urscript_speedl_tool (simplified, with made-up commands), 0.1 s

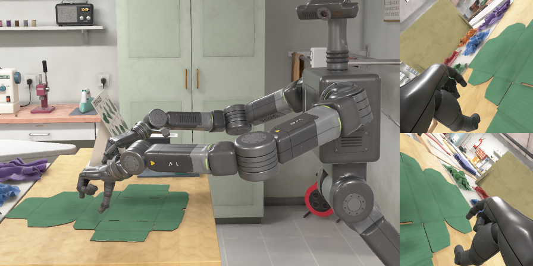R -289 498 2034, -36 91 -18, -69 -39 -61, 37, tips 15 12 119, 15 84 123, 7 44 74, -10 40 66, -21 39 59. L -294 492 1631, -35 92 15, 75 37 -55, 39, tips 15 -9 123, 15 -83 123, 6 -44 74, -10 -40 66, -21 -39 59. Base. Camera 581, 0 19 98, 100 1 0

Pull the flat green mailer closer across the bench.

right: speedl(in_tool([-0.016, -0.021, 0.155, 0.00, 0.00, 0.00]), a=5)
right: rq_move(143)
right: set_thumb([0.000, 0.000, 0.000])
right: set_index([0.000, 0.011, -0.008])
right: set_middle([0.002, 0.000, 0.010])
right: set_ring([-0.002, 0.000, 0.010])
right: set_little([0.000, 0.000, 0.000])
left: speedl(in_tool([-0.001, -0.056, 0.202, 0.03, -0.01, 0.08]), a=5)
left: rq_move(159)
left: set_thumb([0.005, -0.062, 0.011])
left: set_index([0.005, 0.051, 0.022])
left: set_middle([0.000, 0.000, -0.017])
left: set_ring([0.000, 0.000, 0.000])
left: set_little([-0.001, 0.000, -0.010])
set_base([0.000, 0.000, 0.00])
